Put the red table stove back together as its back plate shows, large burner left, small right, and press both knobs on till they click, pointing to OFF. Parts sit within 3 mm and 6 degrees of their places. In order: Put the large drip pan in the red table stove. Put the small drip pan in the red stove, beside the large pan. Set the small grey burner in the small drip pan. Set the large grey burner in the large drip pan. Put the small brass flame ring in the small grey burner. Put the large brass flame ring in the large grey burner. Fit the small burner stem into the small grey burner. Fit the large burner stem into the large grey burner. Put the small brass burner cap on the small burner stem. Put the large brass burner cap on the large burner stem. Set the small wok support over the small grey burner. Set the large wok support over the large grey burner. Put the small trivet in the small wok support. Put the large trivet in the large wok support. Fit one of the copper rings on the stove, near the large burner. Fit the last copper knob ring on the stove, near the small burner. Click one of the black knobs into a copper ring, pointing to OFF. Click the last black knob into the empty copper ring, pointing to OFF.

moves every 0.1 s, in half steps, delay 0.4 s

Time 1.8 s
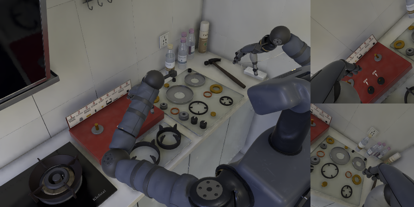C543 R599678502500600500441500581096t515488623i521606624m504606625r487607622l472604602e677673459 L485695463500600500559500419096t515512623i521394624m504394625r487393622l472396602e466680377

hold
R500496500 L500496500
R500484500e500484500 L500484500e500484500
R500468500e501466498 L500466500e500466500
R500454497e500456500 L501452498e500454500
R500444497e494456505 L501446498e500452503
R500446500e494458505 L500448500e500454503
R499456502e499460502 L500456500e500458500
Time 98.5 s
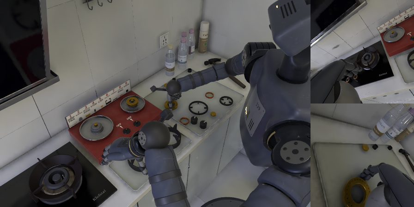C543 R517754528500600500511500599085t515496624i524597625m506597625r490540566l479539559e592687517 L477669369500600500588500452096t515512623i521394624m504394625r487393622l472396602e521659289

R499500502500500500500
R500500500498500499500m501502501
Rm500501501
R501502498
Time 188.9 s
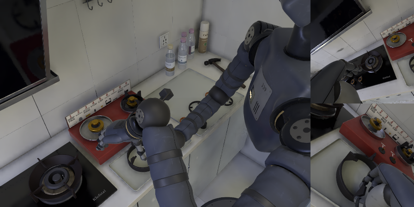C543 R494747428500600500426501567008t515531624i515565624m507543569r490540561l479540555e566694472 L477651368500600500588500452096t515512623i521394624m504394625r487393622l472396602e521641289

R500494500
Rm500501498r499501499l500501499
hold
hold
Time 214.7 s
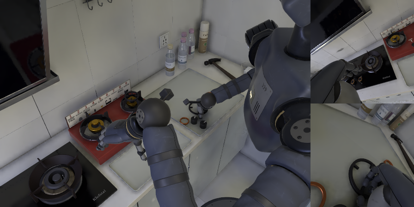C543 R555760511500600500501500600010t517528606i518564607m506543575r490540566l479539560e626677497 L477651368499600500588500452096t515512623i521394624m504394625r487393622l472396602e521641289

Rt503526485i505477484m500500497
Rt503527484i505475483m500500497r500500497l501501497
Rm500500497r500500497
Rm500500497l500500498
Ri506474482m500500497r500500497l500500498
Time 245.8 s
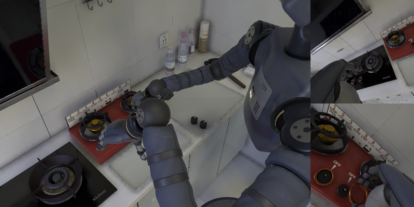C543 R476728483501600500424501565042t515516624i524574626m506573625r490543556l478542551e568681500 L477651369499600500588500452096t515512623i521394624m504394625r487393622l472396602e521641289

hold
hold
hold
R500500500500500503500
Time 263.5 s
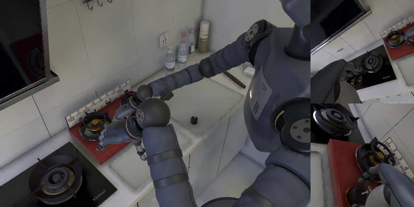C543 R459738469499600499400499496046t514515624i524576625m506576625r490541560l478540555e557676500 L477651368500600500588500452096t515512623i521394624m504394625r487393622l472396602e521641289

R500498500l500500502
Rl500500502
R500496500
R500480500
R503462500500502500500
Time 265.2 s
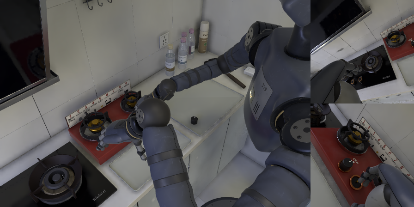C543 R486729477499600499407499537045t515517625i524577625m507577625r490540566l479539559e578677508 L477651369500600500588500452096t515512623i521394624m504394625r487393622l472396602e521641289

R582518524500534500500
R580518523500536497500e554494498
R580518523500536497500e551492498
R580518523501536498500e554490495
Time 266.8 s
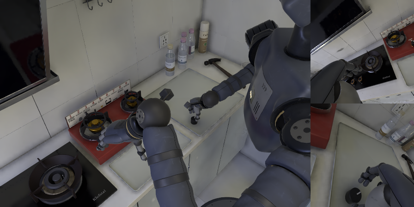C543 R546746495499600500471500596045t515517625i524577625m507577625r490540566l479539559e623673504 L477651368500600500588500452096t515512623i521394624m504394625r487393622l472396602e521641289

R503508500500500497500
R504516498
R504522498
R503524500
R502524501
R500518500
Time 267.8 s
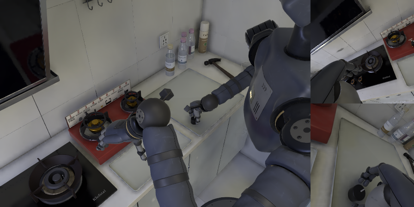C543 R546751494500600500471500596045t515517625i524577625m507577625r490540566l479539559e622675502 L477651368500600500588500452096t515512623i521394624m504394625r487393622l472396602e521641289

Rt500506500i500495500m500495500
hold
Rt500506499i500495500m500495500
Rt500505499i500495500m500495500
Rt500505500i500495500m500495500
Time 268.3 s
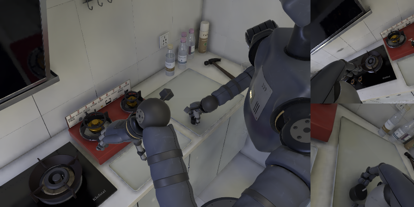C543 R546753494500600500471500596045t515517625i524577625m507577625r490540566l479539559e622675502 L477651368500600500588500452096t515512623i521394624m504394625r487393622l472396602e521641289

Rt500499500i500495500m500495500
Rt500505499i500498499m500498499
Rt501517495i499493498m499493497r500501498l500500498
Rt503530490i498489496m499489495r500500497l501500497
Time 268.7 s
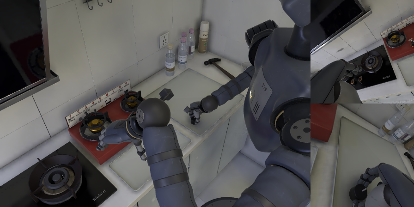C543 R546753494500600500471500596032t515523624i524570625m507570625r490540566l479539559e622675502 L477651369500600500588500452096t515512623i521394624m504394625r487393622l472396602e521641289

Rt503531489i498486496m499487495
R500492500i498484496m500486495r500500497l501501497
R500480500r500500497
R487466500500496500500l500500498
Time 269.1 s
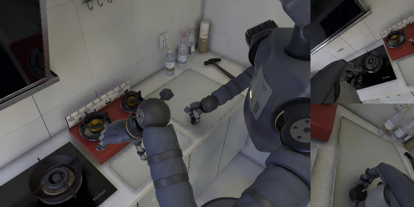C543 R546753494500600500471500596029t515525624i524569625m506568625r490541565l479539558e622675502 L477651369500600500588500452096t515512623i521394624m504394625r487393622l472396602e521641289

R466454499500488500500r500500497l500500498e479490524
R438450496499480502500e461494528
R416456495500472500500i498484495r500501497l500501498e445502526
R406464495500466500500e438506523
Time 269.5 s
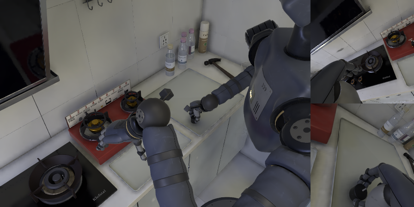C543 R546750494500600500471500596027t516526624i524569625m506568625r490540561l479540555e623675502 L477651369500600500588500452096t515512623i521394624m504394625r487393622l472396602e521641289

R405470494500464500500e437506520
R409474492500464500500r499501499l500501499e438502516
R410474490499464502500e439500514
R413474490499464502500e440498513
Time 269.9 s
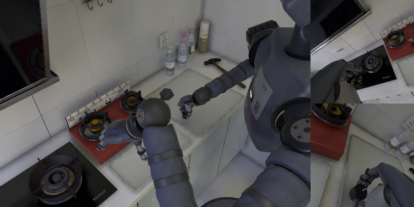C543 R532740494500600500455500590027t516526624i524569625m507568625r490541558l479540553e615674507 L477651369499600500588501452096t515512623i521394624m504394625r487393622l472396602e521641289

R417474488500464500500r500501499l500500499
R421474486500464500500
R424474485499464502500
R426476485500466503500
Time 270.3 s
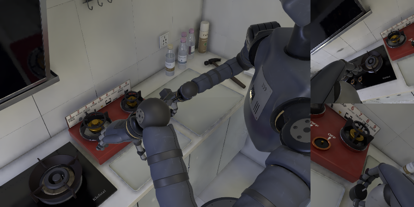C543 R512735492500600500433500574027t516526624i524569625m507568625r490542557l478541552e601675511 L477651369499600500588501452096t515512623i521394624m504394625r487393622l472396602e521641289

R429480482502466501500
R433484480500464500500
R436488479499464502500
R438498479499466502500
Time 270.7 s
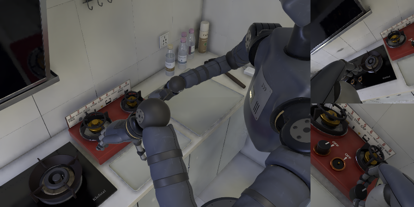C543 R495729489500600500416500554027t516526624i524569625m507568625r490542556l478541551e589674512 L477651369499600500588500452096t515512623i521394624m504394625r487393622l472396602e521641289

R442510477500466500500
R456522482500472500500
R477532490499484502500
R494530498
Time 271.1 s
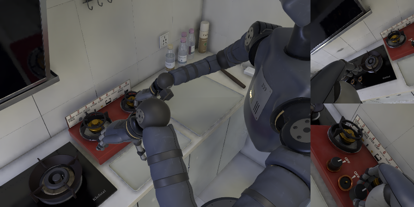C543 R480727484500600500405500530027t516526624i524569625m507568625r490542556l478541551e578673512 L477651369499600500588500452096t515512623i521394624m504394625r487393622l472396602e521641289

R500516500
hold
hold
hold
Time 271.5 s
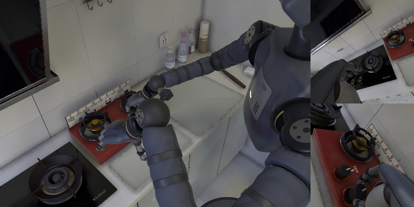C543 R472732481500600500401500514027t516526624i524569625m507568625r490542556l478541551e571674510 L476652368500600500588500452096t515512623i521394624m504394625r487393622l472396602e521641289

R501502498
R501504498502498501500
R501508498
R501510498
R501510498
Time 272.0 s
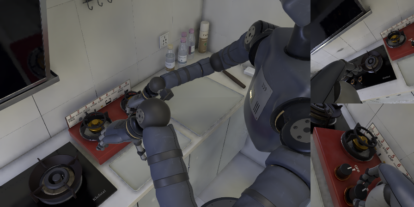C543 R472733481500600500401500514027t516526624i524569625m507568625r490542556l478541551e571675509 L477651368500600500588500452096t515512623i521394624m504394625r487393622l472396602e521641289

R500510500
R500510500
R500508500
R500508500
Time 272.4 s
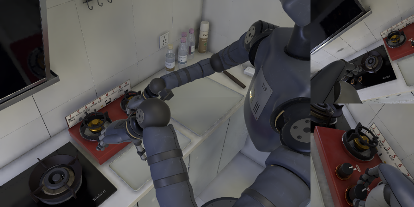C543 R472735481499600500401499513027t516526624i524569625m507568625r490542556l478541551e571675508 L477651369500600500588500452096t515512623i521394624m504394625r487393622l472396602e521641289

R500510500
R501508498e496498502
hold
R501504498501500498500
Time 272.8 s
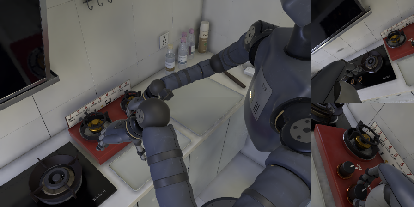C543 R472737481499600500401499513027t515526624i524569625m507568625r490542556l478541551e571676508 L477651369500600500588500452096t515512623i521394624m504394625r487393622l472396602e521641289

hold
hold
R501508498
R500512500
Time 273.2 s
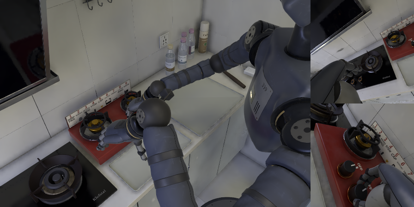C543 R472738481499600500401499513027t515526624i524568625m507568625r490542556l478541551e571676508 L477651368499600500588501452096t515512623i521394624m504394625r487393622l472396602e521641289

R501516498
R501520498
R501526498
R503530500
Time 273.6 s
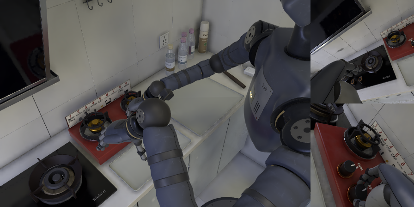C543 R472738481499600501401499513027t515526624i524568625m507568625r490542556l478541551e571676508 L477651368499600500588501452096t515512623i521394624m504394625r487393622l472396602e521641289

R503534500
R503536500
R503540500
R503546500
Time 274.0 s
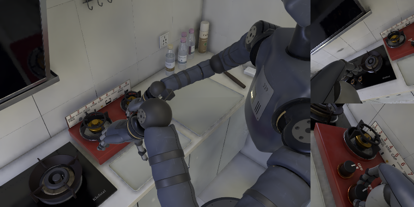C543 R472738481498600501401498513027t514525624i524567625m507567625r490542556l478541551e570676507 L477651368499600500588501452096t515512623i521394624m504394625r487393622l472396602e521641289

R503548500
R506550499
R506548499
R506554499
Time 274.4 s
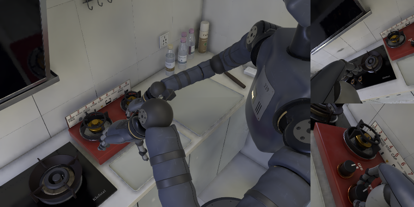C543 R472739481497600501401497513027t514524624i524566624m506566624r490542556l478541551e570676507 L478651368499600500588501452096t515512623i521394624m504394625r487393622l472396602e521641289

R493504502500500500500 L489504504
hold
R492508501
hold
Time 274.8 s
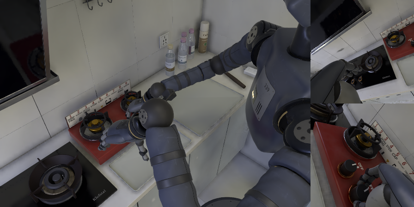C543 R472740481497600501401497513027t513523623i524566624m506565623r490542556l478541551e570677506 L478651368499600500588501452096t515512623i521394624m504394625r487393622l472396602e521641289

R497508500500500500500
hold
R494504501
R496500502
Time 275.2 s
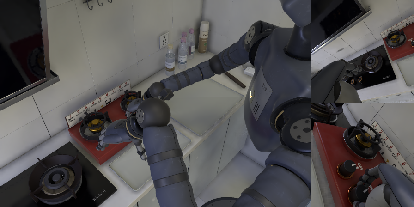C543 R471740481497600501401497513027t514522624i524564624m506564624r490542556l478541551e571677507 L477651369499600500588501452096t515512623i521394624m504394625r487393622l472396602e521641289

R496498502
R496498499
hold
hold
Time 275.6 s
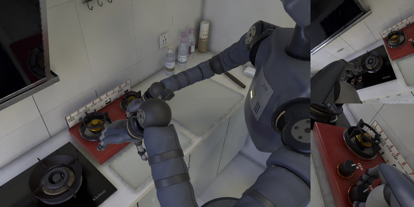C543 R471739481497600501401497513027t514522624i524565624m506564624r490542556l478541551e570677507 L477651368499600500588501452096t515512623i521394624m504394625r487393622l472396602e521641289

R500500500500500500500
hold
Rt504532490m499489495
hold
R500500500
hold
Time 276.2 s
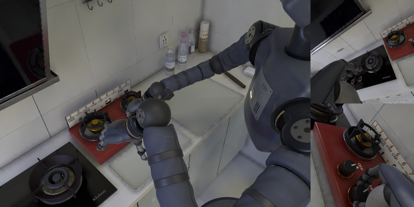C543 R472739481497600501401497513027t514523624i524565624m507564624r490542556l478541551e571677507 L477651369499600500588501452096t515512623i521394624m504394625r487393622l472396602e521641289

hold
hold
R500500500
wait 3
Rt503525493i498489497m500490496
R497498500t501510498i499496499m500496499
R494498501t500499500i500501500m500501500
R494498501t500498500i500502500m500502500
R496498502t500498500i500504500m500504500
Rt500498499i500505500m500505500
Rt501492499i500512500m500512500r500498503l501498502
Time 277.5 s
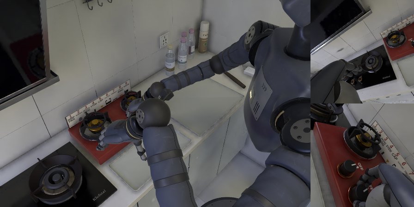C543 R472739481497600501401497513028t514523624i524566625m506565624r490542556l478541551e571676507 L477651368500600500588500452096t515512623i521394624m504394625r487393622l472396602e521641289

Rt501484500i500519501m500519501r500498506l501498505
Rt501484500m500517501r500498506l500499504
Rt501492500r500500503l500499503
Rm500504500r500500502l500500502
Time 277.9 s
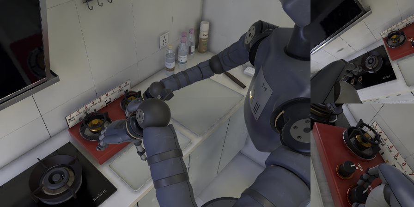C543 R471739481497600501401497513037t514518624i524570625m506569625r490542556l478541551e570676507 L477651368499600500588500452096t515512623i521394624m504394625r487393622l472396602e521641289

Rt500502500i500501500r500500502
Rl501500502
Rr500500502
Rr500500502l500500502
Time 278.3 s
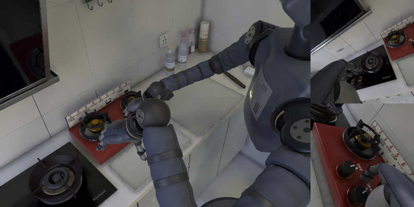C543 R471739481497600501401497513071t515502624i524588626m506588626r490540562l478539555e570676507 L477651368499600500588500452096t515512623i521394624m504394625r487393622l472396602e521641289

R500498500r500500502l500500502
R500496500
R500482500
R501462498
R507434498
R514412498
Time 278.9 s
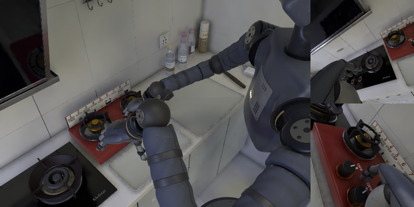C543 R471739481497600501401497513070t515504624i524589626m506589625r490540566l478539559e570676507 L477651368500600500588500452096t515512623i521394624m504394625r487393622l472396602e521641289

R528404493
R540410490
R540430490
R530450493
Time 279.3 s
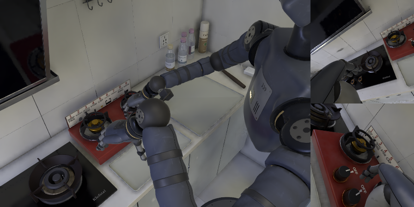C543 R472728481497600501401497513070t515504624i524589626m506589625r490540566l479539559e571674510 L477652368500600500588500452096t515512623i521394624m504394625r487393622l472396602e521641289

R516474495
R506492499
hold
hold
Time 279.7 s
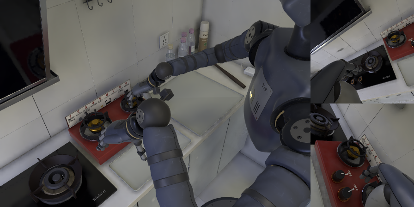C543 R479711479497600501401497513070t515504624i524589626m506589625r490540566l479539559e574668516 L477651368500600500588500452096t515512623i521394624m504394625r487393622l472396602e521641289

hold
hold
hold
hold
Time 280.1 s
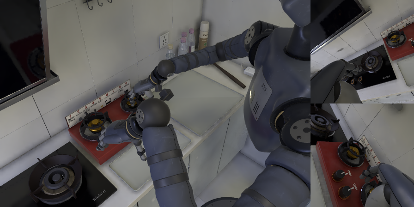C543 R481709479497600501401497513070t515504624i524589626m506589625r490540566l479539559e575666518 L477652368500600500588500452096t515512623i521394624m504394625r487393622l472396602e521641289

hold
hold
hold
hold
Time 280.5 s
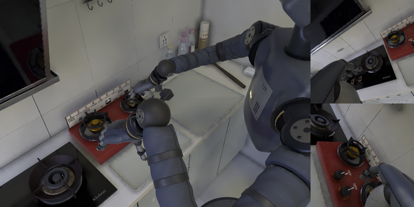C543 R481709479497600501401497513070t515504624i524589626m506589625r490540566l479539559e575666518 L477651368499600500588500452096t515512623i521394624m504394625r487393622l472396602e521641289

hold
hold
hold
hold
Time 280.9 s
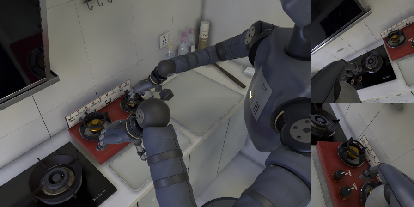C543 R481709479497600501401497513070t515504624i524589626m506589625r490540566l479539559e575666518 L477652368500600500588500452096t515512623i521394624m504394625r487393622l472396602e521641289

done
